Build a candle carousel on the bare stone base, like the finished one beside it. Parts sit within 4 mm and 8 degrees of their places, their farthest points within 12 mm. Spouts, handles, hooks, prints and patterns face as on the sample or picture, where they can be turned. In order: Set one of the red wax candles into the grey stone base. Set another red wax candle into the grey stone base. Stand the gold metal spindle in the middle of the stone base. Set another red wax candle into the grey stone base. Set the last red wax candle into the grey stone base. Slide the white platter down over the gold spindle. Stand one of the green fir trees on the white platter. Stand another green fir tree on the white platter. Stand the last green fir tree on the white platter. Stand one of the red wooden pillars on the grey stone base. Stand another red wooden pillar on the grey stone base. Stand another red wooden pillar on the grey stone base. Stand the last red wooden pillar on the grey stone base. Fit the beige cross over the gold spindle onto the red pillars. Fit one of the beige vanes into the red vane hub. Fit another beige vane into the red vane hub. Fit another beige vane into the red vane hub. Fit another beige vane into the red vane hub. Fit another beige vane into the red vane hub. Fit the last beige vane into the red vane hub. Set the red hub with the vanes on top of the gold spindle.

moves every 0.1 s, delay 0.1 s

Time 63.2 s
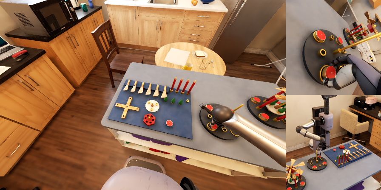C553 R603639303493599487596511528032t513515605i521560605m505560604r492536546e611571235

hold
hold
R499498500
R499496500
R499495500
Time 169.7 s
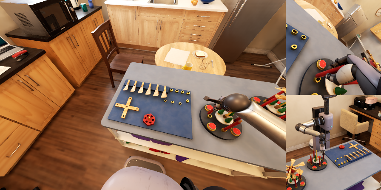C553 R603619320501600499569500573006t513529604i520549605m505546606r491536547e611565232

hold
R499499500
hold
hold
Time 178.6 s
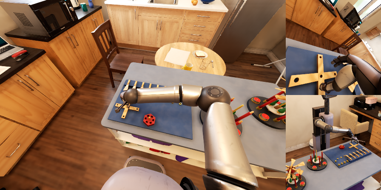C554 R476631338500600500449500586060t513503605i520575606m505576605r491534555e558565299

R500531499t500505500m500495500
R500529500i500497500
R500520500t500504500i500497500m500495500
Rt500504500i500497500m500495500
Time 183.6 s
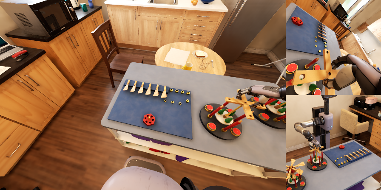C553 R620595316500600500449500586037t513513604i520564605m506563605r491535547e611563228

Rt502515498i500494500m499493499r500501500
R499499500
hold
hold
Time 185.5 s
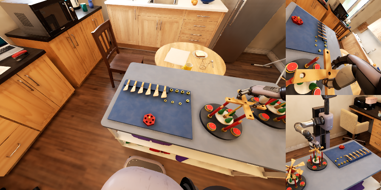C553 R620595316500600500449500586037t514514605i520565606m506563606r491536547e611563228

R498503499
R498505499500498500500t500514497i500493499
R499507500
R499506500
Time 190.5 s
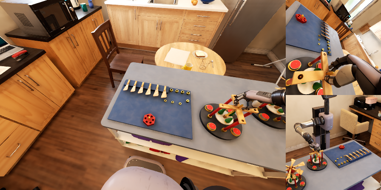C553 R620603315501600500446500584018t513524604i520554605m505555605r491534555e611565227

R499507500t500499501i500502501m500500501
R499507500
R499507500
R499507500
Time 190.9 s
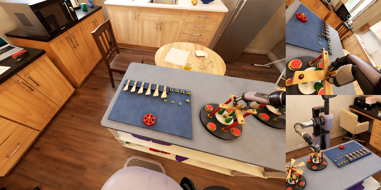C553 R620605315501600501446500584016t513525605i520554605m505554605r491534555e611565227

R499508500i500501500
R499510499
R500512499
R500514499m500501500
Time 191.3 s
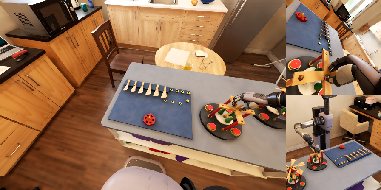C553 R620606315501600502446499584016t513524605i519552605m505553605r491534555e612565227

R501516500i501503501
R501515501
Rt500499500i500501500
hold
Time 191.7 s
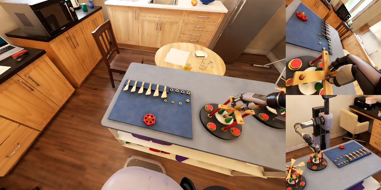C553 R620607316501600502446499584016t513525604i520554605m505554605r491534555e612565228

Ri500501500
Rt500499500
hold
R501512500t500495501i500505501m500504500
R501499500t500495501i501506501m501505500
R501484500t500494501m501505500
R501471500t500493501i501507501m501504500
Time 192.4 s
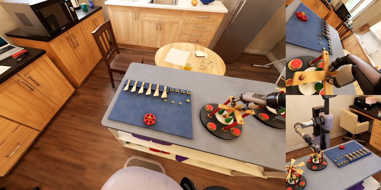C553 R620607316501600501446500584018t512525604i520554605m505556605r491534555e612565228

R499462501t500498500i500503500m500501500
R497470500t500501500i499499500m499499500
R498483500
Ri500498500
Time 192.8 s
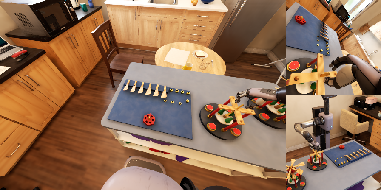C553 R620597315501600501446500584028t512519605i520560606m506559605r491534555e611563228

Rt500501500
hold
hold
R487499505501498499500
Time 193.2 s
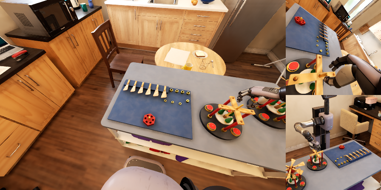C553 R620596315501600500446500584025t513521605i520558606m505558605r491534555e611563228

R474499512501495498500
R456501521502492498500
R445504527502489497500
R438508532502488497500
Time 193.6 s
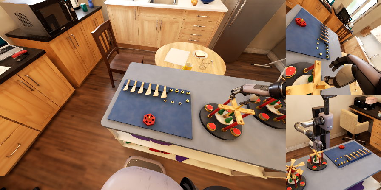C553 R611596320503600502441500581025t513521605i520558606m505558605r491534555e611562229

R436512534503487497500
R436515535503487497500
R437517535504487497500e492490540
R438519535503487497500e490493542
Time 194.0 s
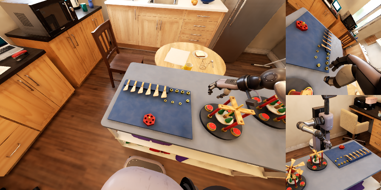C553 R591600331506600505430501571025t513521605i520558606m505558605r491534555e610557239

R439521535504487498500
R440523536504487498500
R440524536504487498500
R441525537504487498500
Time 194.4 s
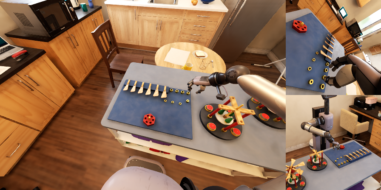C553 R571608343508599510420500560025t513521605i520558606m505558605r491534555e606555254

R442525537504487498500
R442526537504487498500
R442526536504487498500
R442526536504487498500e461521546
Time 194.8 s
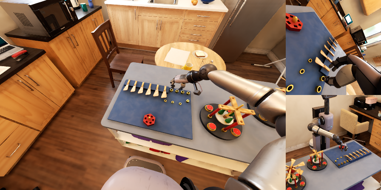C554 R552616356509598515412500547025t513521605i520558606m505558605r491534555e597556271

R442525536505487498500
R442525536505487499500
R443523534505487499500
R450520529504489499500
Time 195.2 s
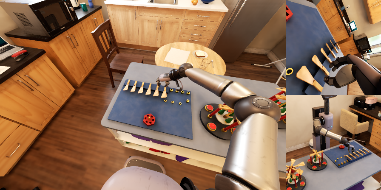C554 R533625369508597521406500533025t513521605i520558606m505558605r491534555e583563287

R460516522503491499500
R476509513
R488504505
hold
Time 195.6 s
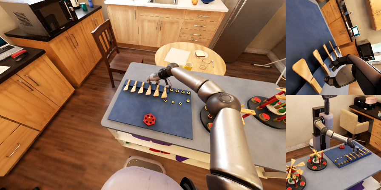C554 R521630376506597524403500524025t513521605i520558606m505558605r491534555e568570295

R499499499501500500500
hold
hold
hold
hold
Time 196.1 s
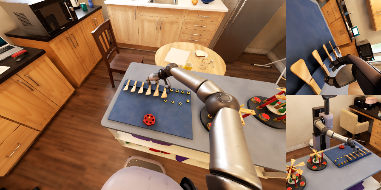C554 R521630376506597525403500524025t513521605i520558606m505558605r491534555e568570296

hold
R500499499
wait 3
B500501500
B501508500
B502520499
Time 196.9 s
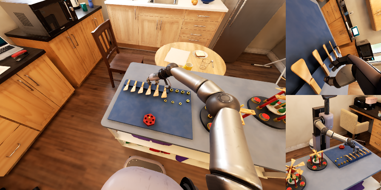C554 R521630376506597525403500524025t513521605i520558606m505558605r491534555e568570296

B504535499
R495500500 B505548499
B506557499
B507562498
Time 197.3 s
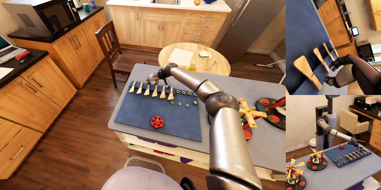C554 R520630376506597525403500524025t513521605i520558606m505558605r491534555e570570295

B507562498
B507557498
B505549499
B504538499
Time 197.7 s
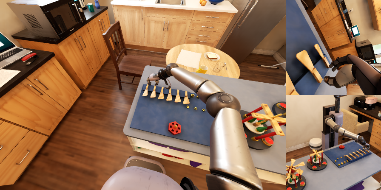C554 R522630376506597525403500524025t513521605i520558606m505558605r491534555e571570294

B502524500
B501510500
hold
hold
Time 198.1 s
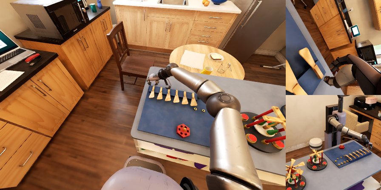C554 R522630376507597525403500524025t513521605i520558606m505558605r491534555e569570295

hold
hold
hold
hold
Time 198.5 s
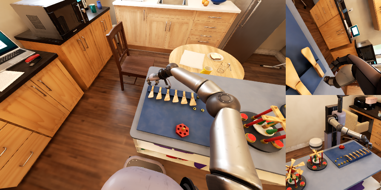C554 R521630376506597525403500524025t513521605i520558606m505558605r491534555e568570295

hold
R500508500
R500517500t500504500i500495500m500496500
R500523500t500505500i500494500
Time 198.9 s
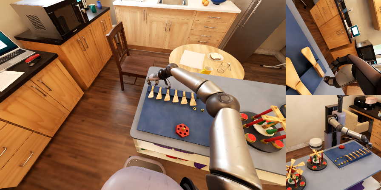C554 R521631376506597525403500524024t513521605i520558606m505558605r491534555e568570296

R500521500t500505500i500494500m500496500
R499514499t500505500i500493500m500495500
Rt500505500i500494500
Rt500505500i500493500m500495500
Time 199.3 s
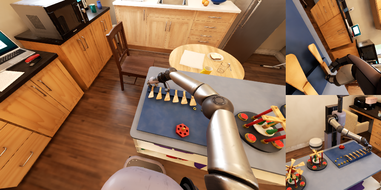C554 R521638377506597525403500524012t513527605i520550606m505552605r491534555e566575296

Rt500500499i500493499m500495500
Rt500500499i499498499m500495500
Rt500503499i499497499m500499500
Rt501512498i499495499m500499499
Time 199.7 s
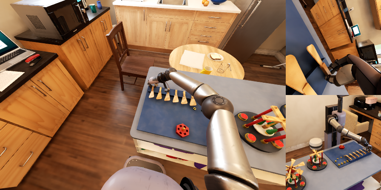C554 R521638377506597525403500524009t512525605i520547606m505548606r491534555e566575296

Rt502518495i498492498m500497498r500500498
Rt503521493i498490496m500493496
Ri497489496r500500498
Ri497488495m499492496r500500498
Rr500500498
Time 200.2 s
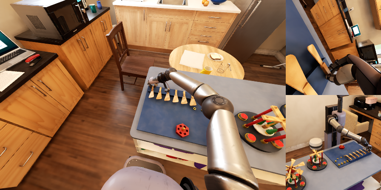C553 R521638377506597525403500524007t512528605i520547606m505548605r491534553e566575296

R500497500r500500498
R500489500
R501483496t503520493i498489496m500493497r500500498
R503481489
R508483475500499499500
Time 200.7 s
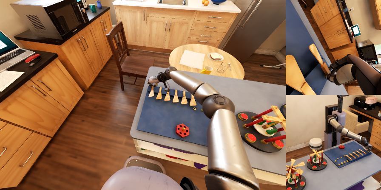C554 R521635376506597525403500524006t512528605i520547606m504547604r491534551e567573295

R514484458500497499500t502519493i498487495m501495498r500501498
R519485445500494500500m500497499
R522484438499492500500r500501498e553481463
R520486445499491500500e543487466
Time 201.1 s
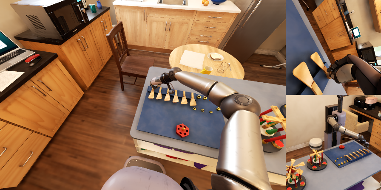C554 R525630365506596526402501521000t513538602i520542605m505543603r491535548e579565290

R512491464499494500500r500501499
hold
R500499496
Rt501505498i498495498m501500500r500501499
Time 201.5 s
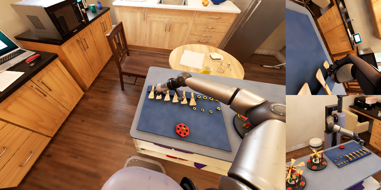C553 R530627352504597526401500514000t513538602i520542605m504543603r491536547e590562281

R499499500t500498501i499498500m501503501r500501498
R497499506501501502500t500496501i500501500m501504501r500500499
R494498515501502504500t500490502i501508501m500509502r500499504
R490499530502504509500t500486501i501513500m500512501r500497506
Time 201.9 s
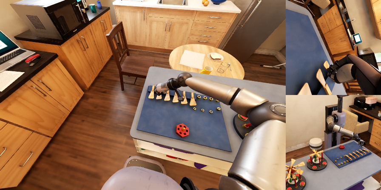C554 R530627352504597525401500514000t513536603i520543606m505545604r491537546e590562281

R486501544502505512500t500487501i500513500m500511501r500498508
R485506546503506513500i500510499r500498506
R486509541503505512500
R490508527503504508500r500500502
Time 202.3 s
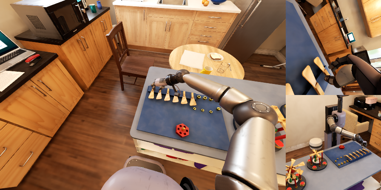C554 R526627364494596527402488518022t512522604i520556605m505557605r491534554e584569286

R495504514502502505500
hold
hold
hold
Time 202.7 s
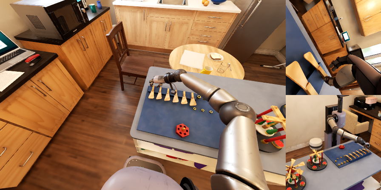C554 R524629371487595530404481521025t513521604i520558605m505558605r491534555e579574289

hold
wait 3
R496507505500500499500
R495514510
R494520512
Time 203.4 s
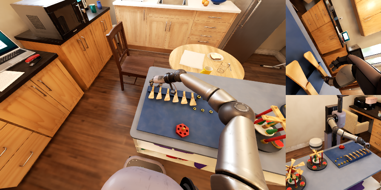C554 R524630372488595530404481521025t513521604i520558605m505558605r491534555e579575290

R495519510
R497514505
hold
hold
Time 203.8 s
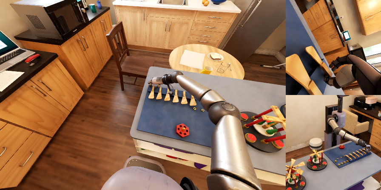C554 R523636375488595530404481521025t513521604i520558605m505558605r491534555e573579292

Rt500504500i500497500m500496500
Rt500505500i500496500m500495500
Rt500505500m500495500
Rt500504500i500496500m500495500
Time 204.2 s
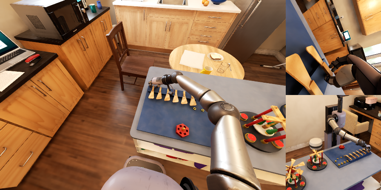C554 R522637375488595530404481521018t513524604i520556605m505554605r491534555e573580292

Rt500504500i500496500m500495500
Rt500504500m500495500
Rt500504500i499496500m500495500
Rt500499500i500496501m500499500
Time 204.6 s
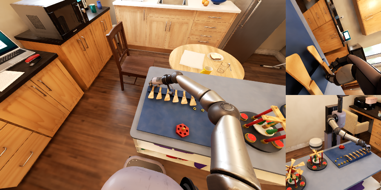C554 R522637375488595530404481521010t513528605i520552605m505550606r491534555e573580292

Ri500496500m500500499
Rt500502499i500500499m500497499
Rt501510498i499498499m500494498r500500499
Rt501516496i498495498m499491497r500500497
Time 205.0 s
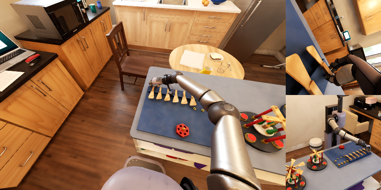C554 R523637375488595530404481521010t513527605i520550605m506549606r491534555e573579292

Rt502519493i498492497m499490495
Rt501517494i499492497
Rt502517494i499491497m499489495r500500498
Rr500500498
Rr500500498
